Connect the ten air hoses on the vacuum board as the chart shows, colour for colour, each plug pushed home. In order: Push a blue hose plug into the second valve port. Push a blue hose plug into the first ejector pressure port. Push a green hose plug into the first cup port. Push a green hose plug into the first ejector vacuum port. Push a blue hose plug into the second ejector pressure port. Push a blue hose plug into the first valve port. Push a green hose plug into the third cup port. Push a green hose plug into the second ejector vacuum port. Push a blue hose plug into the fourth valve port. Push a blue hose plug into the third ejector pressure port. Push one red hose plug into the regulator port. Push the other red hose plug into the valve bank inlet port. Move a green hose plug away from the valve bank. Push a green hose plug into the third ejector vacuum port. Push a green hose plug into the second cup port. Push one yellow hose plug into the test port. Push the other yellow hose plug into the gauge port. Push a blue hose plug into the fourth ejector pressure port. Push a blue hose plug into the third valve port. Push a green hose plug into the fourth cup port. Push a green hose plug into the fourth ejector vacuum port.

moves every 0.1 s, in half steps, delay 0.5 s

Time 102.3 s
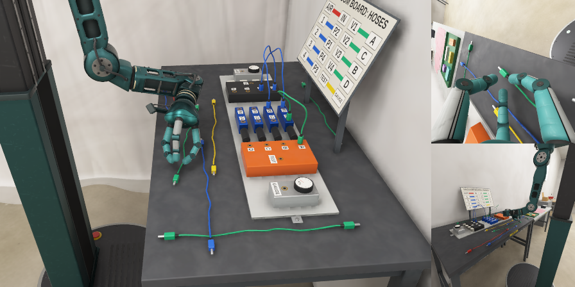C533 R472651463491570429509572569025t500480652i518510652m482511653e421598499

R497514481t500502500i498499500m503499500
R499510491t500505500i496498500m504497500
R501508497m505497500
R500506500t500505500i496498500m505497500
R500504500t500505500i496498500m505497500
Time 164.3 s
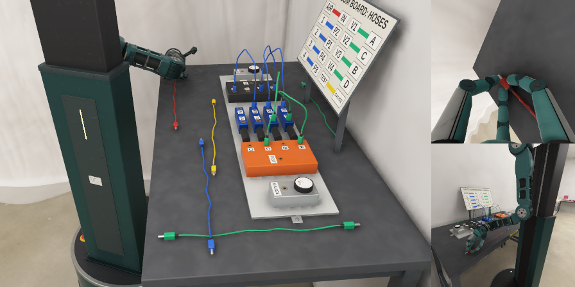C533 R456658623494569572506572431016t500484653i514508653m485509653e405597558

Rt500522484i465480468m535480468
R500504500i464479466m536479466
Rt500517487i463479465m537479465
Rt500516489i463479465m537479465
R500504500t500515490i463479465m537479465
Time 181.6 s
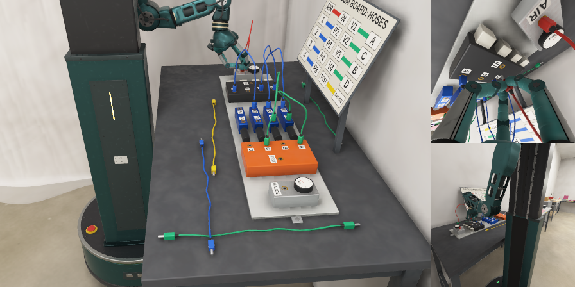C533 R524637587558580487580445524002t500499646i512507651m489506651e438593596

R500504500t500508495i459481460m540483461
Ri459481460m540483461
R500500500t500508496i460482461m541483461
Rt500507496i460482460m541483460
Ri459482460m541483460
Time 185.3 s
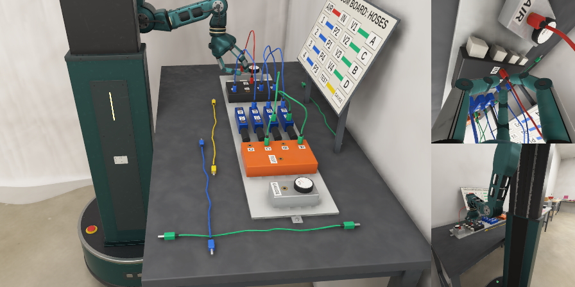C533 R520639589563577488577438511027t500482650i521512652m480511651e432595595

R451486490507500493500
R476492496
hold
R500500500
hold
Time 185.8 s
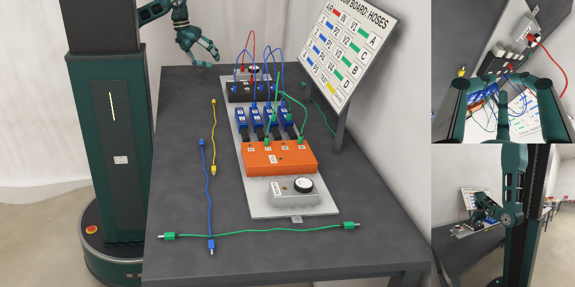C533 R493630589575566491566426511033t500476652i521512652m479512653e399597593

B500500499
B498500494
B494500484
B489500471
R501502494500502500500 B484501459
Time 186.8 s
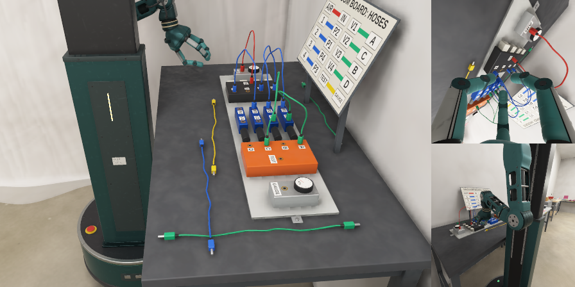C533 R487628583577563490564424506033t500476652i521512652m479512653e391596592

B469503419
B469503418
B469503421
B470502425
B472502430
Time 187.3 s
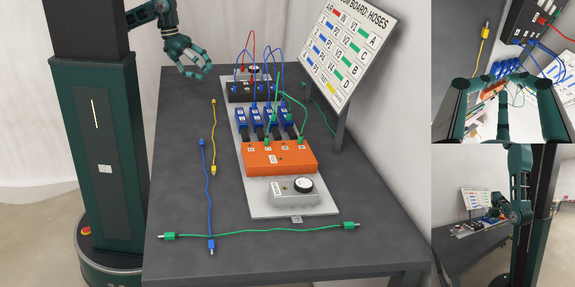C533 R487628553572563473564424491033t500476652i521512652m479512653e395596583

B475502435
B478502442
B481501452
B485501463
B489501474
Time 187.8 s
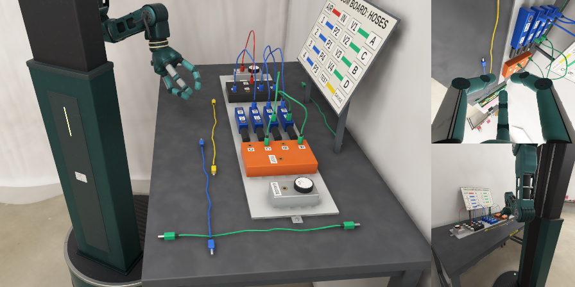C533 R477628515561564453559424473033t500476652i521512652m479512653e398596571

B494501485
R502500503 B499501493
B506501491
B512501479
B518500465
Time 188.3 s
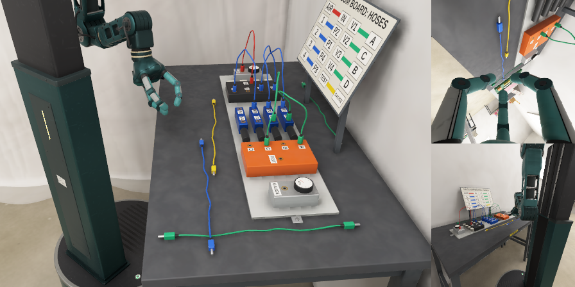C533 R463628491551564442552424462033t500476652i521512652m479512653e397596562

B524500452
B530499443
B534498434
R500500500 B538498426
B541497421
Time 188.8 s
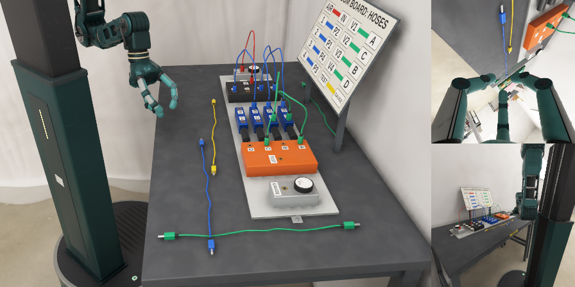C533 R462628489548563439550423459033t500476652i521512652m479512653e399596563

B543497417
B543497416
R502500499 B543496418
B542496419
B540497425
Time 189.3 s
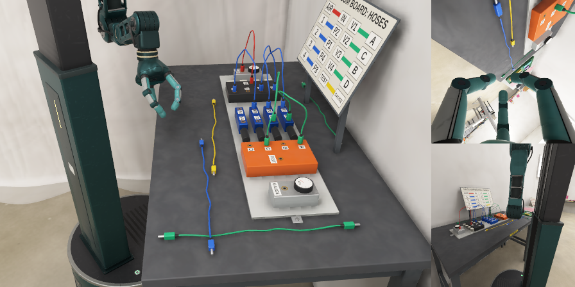C533 R463628488535563431541423450033t500476652i521512652m479512653e416596573

B537497432
B533497439
B528498448
R499500498 B522498461
B516499472
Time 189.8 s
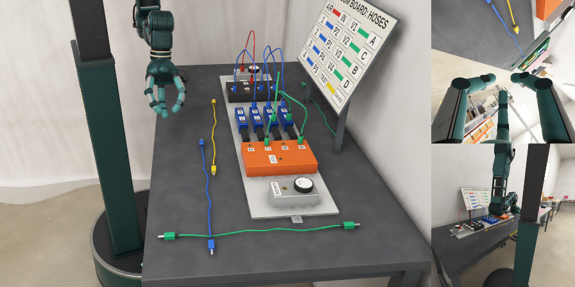C533 R464628486513563424524423440033t500476652i521512652m479512653e444596581

B510499484
R498500501
hold
hold
hold
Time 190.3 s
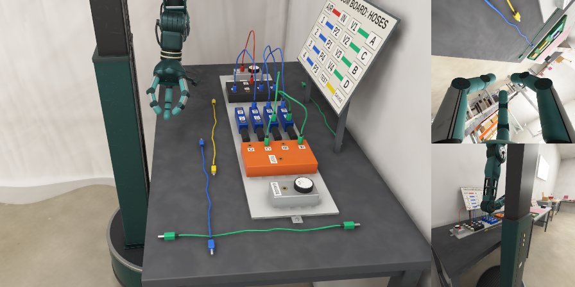C533 R465628484496563423511423437033t500476652i521512652m479512653e465596581

hold
R518488498500490504500 B500500500
R534476498502476511500
R550474504503462519500
R562478513504450528500
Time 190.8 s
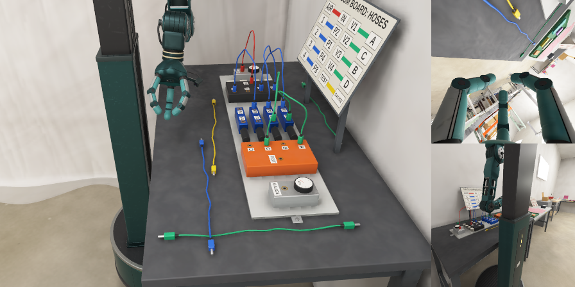C533 R465628484494563423509423436033t500476652i521512652m479512653e468596581

R575484521503440536500
R581484527501434539500
R580486533497432540500
R577484536496432538500
R577482539494432539500
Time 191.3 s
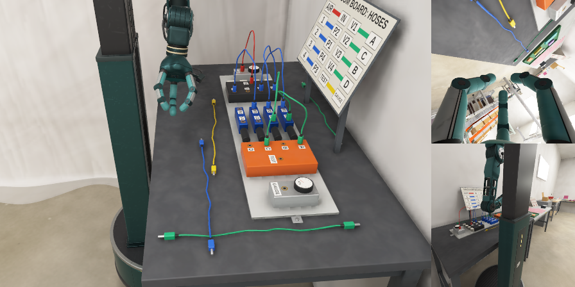C533 R471624484501564423526426438033t500476652i521512652m479512653e466596579

R575478540493430538500
R576474542491430534500
R576472546491428534500
R578470553490428532500
R578468557489428531500
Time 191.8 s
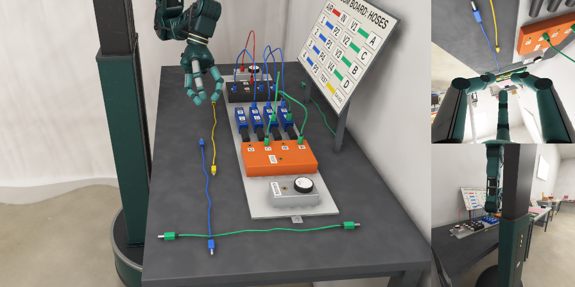C533 R493620492522568430578445470033t500476652i521512652m479512653e458596577

R575468564488428529500
R574470569488426529500
R572472577488426529500
R569476584485428528500
R565480592481428526500
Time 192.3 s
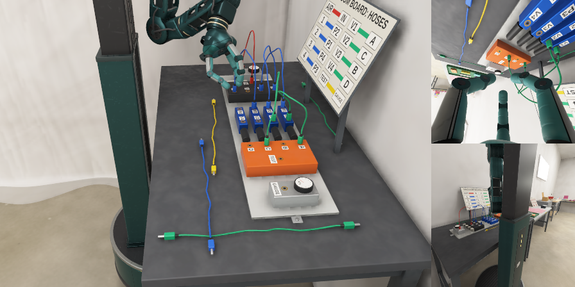C533 R513613505540573445591475532033t500476652i521512652m479512653e454596570

R561482601480428524500
R555488610478428525500
R549492616477428524500
R543498622475428520500
R536504624472430520500
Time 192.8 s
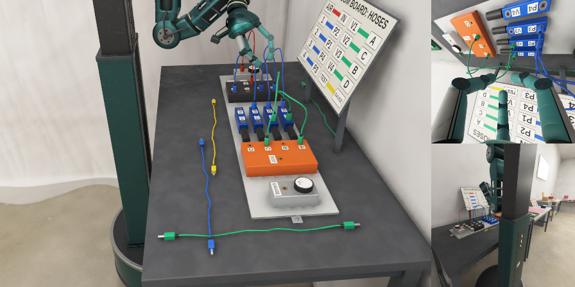C533 R533605525548580465554504584033t500476652i521512652m479512653e460597563

R529512626472430520500
R527518625473430521500
R524528624472432523500
R526540623471432525500
R534556614474432530500
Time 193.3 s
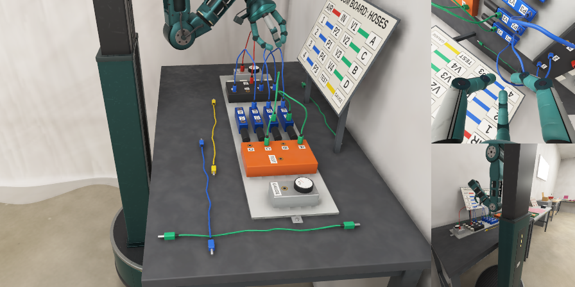C533 R547602555548585479489530595033t500476652i521512652m479512653e469598562

R541570599477434535500
R556584574482440539500
R570594548492446543500
R581600520503454543500
R586600498513462539500
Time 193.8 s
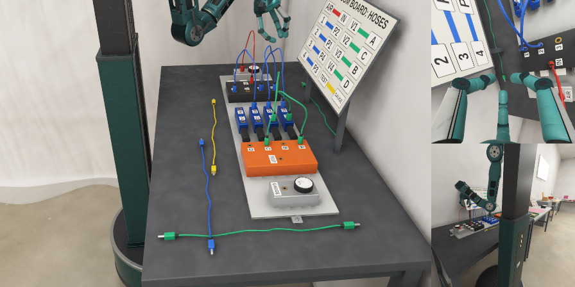C533 R553608588541589482431544558033t500476652i521512652m479512653e476597569

R580592481521472529500
R566580473522482519500
R543562478516490511500
R522546486510494505500
R508530495
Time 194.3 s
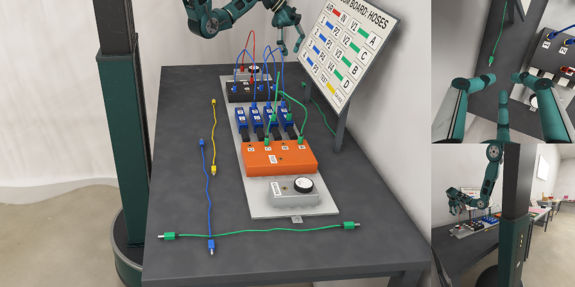C533 R568630606516598485402517508033t500476652i521512652m479512653e490593578

R506516499504498500500t500498501
R506510499t500497501
R506508499
Rt500497501
Rt500496501
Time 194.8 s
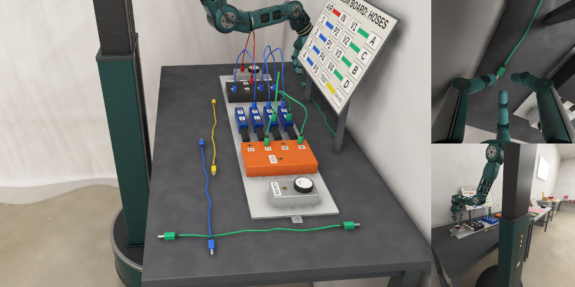C533 R582649602499600499400499491032t500477652i521512652m479512653e504589577

hold
hold
R508522497499504503500
R508540497500506504500t500497500
R510542496500506504500
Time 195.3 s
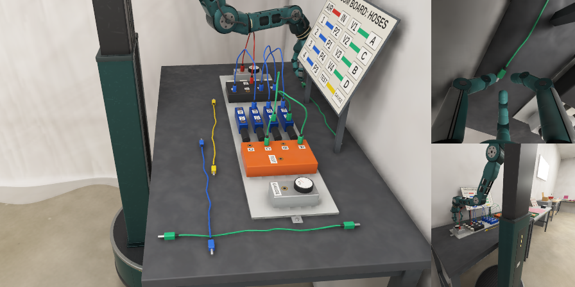C533 R582651603501600500401501489033t500476653i521512652m479512653e503589576

R511536495500506504500t500502500i498499500m503498500
R511524495t500505500i493496500m508495500
R510514496t500505500i491495500m507496500
R507510496t500505500i496498500
R504510495t500504500i495497500m504498500
R502512496t500511495i486492492m514492492
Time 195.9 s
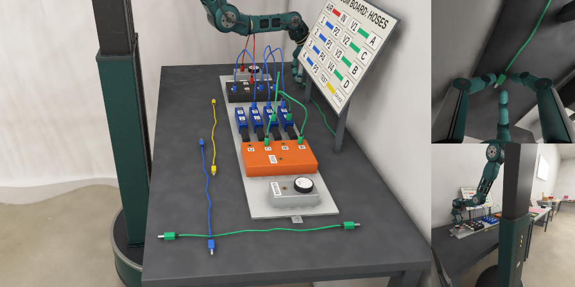C533 R582658602501600499400501492032t500476652i521512652m479512653e504589577

Rt500521487i473484480m527484480
R501514497t500525483i468482474m532482474
Rt500524485i477487483m527484480
R502512496t500526484m526485480
Rt500529482i477486481m527483477
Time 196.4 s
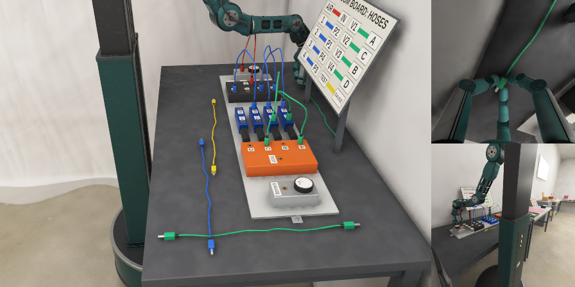C533 R583660602500600500400500492018t500483653i515509653m485509653e506588577

Rt500529481i476485480m528482476
Rt500530481i476485480m528482476
Ri476485481m528482477
Ri476484480m528481476
R503510498i476484480m527481476
R499498503500500504500i477484481m527481476
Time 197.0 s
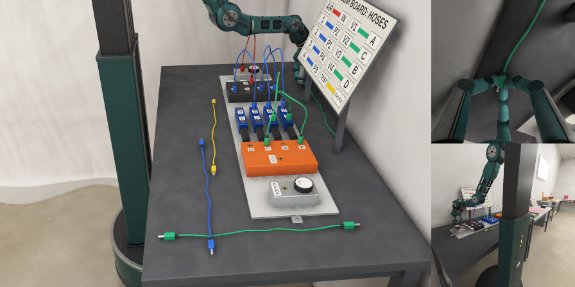C533 R583660602501600500400501492009t500483652i508505649m490506650e506588577

R494482513502498503500i478484482m526481477
R484460534503496498500t500528483i481486485m523482481
R469446552505492492500t500523487i489489491m516485487
R463434573505488490500i488489491m516484487
R467428590507486489500t500528483i485487488m519482484
R484422598508482490500t500531480i482485485m522480480
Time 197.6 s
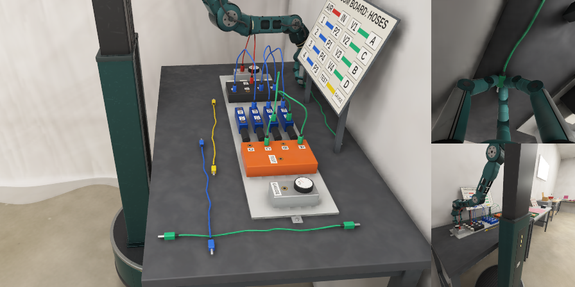C533 R583660603501600499400500492009t500482652i508504649m491505650e506588577

R498420598506480491500t500532479i481484484m524479479
R504416597505480492500t500531480i482484484m523479478
R502412598505480492500t500526485i488487490m517482485
R497410596506480491500t500523487i492489494m513484489
R493410594508480490500i493489494m513483489
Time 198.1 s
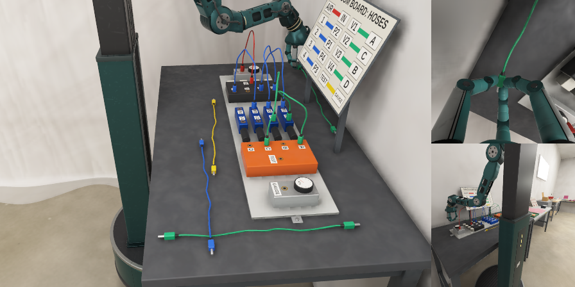C533 R576645619508600504402508484009t500482652i508504649m490506650e498591580

R492412592507480489500t499526484i493489494m513483488
R489412592507478489500i494489494m513483488
R468414581505478490500i494489494m512483488
R442420565505476492500t499526484i495489495m512482489
R409442531501476494500t499527483i494489494m512482488
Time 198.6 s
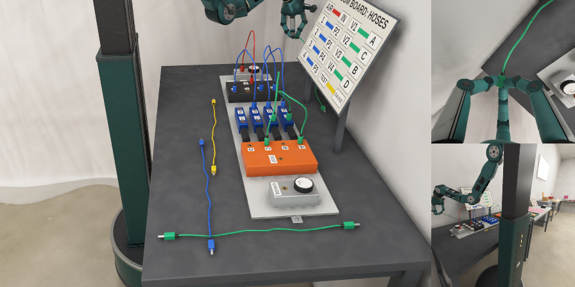C533 R576622645515598511407518467009t500482652i508505649m490506650e502585591

R385464501497478499500t499529481i492488493m515481486
R372480481495480503500i493488493m515481486
R371490475495478503500t499531480i489486491m518479483
R374508473493478504500t499532478i486484487m521477479
R379526472492478505500t499533477i484483486m523476477
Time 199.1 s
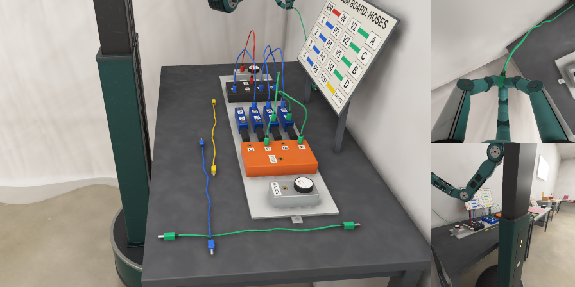C533 R569599667521596520418528450009t500482652i508505649m490506650e504579603

R386550473490476506500t499532478i485483486m522476478
R392568471488476507500t499532478i485483486m522476478
R398578470488476507500t499530480i488484489m519477481
R402582472488476507500t499528482i492486492m516478484
R406586474488476507500t499525485i497488496m512481488
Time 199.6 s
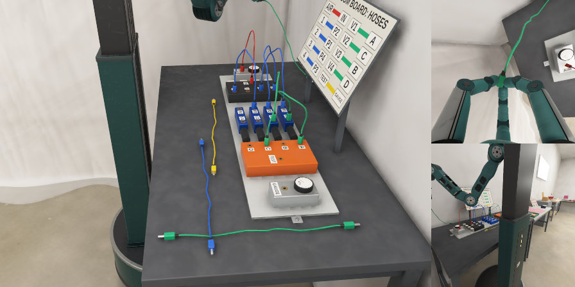C533 R540593665518596521429527435009t500483651i508505649m490506650e489587598

R407588476488474507500t499526484i497488496m512481488
R411592478488474507500t499529481i497487495m512481488
R416594482490474506500t499532478i495486494m514480486
R418598486492474505500t499533476i491484491m517478483
R420600486493476507500t499534475i488482488m521476479
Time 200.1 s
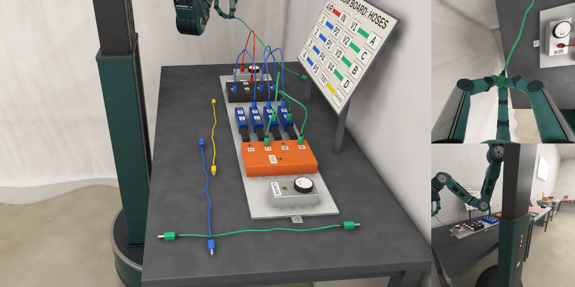C533 R508611656509599514445516418009t500483651i508505649m490506650e476595583

R429596485494478506500t499533476i485481486m523475477
R440586488496480505500t499534476i485481486m523475476
R459566491498486504500t499534475i485481486m523475476
R474546493499492503500t499534475i486481486m523475476
R488528496t499534475i486481486m523475476
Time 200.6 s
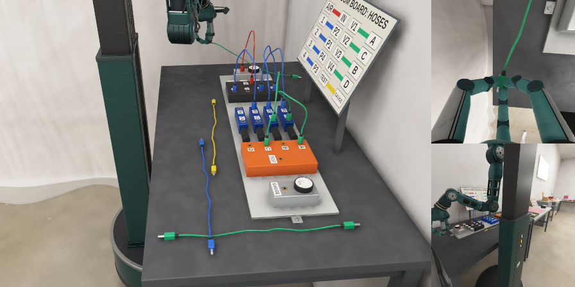C533 R484636651501600504466505406009t500483651i509505649m490506650e469598569

R494516499500498500500t499530480i493484492m517477483
Rt499527483i497486495m513480487
R500502500t499527483i497486495m513480487
R500502500t499529481i497486495m513480487
Rt499531479i497486495m514480487
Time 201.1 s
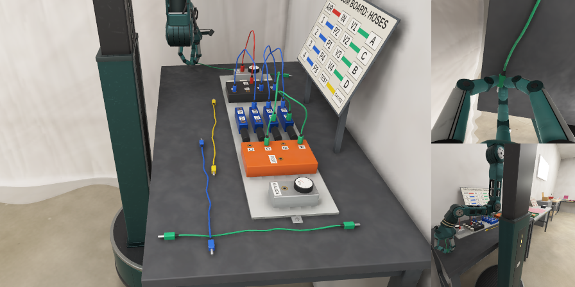C533 R470656648498600500480500402009t500483651i508505649m490506650e469598564

Rt499531479i496485495m514480487
Rt499530480i496485495m514480487
Rt499523486i495493496m513488490
Rt500508496i499496499m504494497
Rt500499500i501500500m499500500
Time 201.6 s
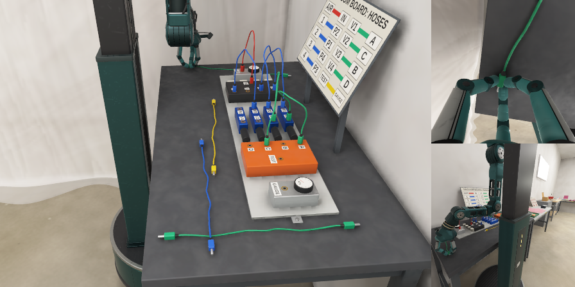C533 R469659647498600500481499402009t500483651i509505649m490506650e469598564

Rt500499500i501501500
Rt500499500i502501500m498501500
Ri503502500m498501500
Rt500496499i507504501m494504500
Rt500494500i510506502m491505501
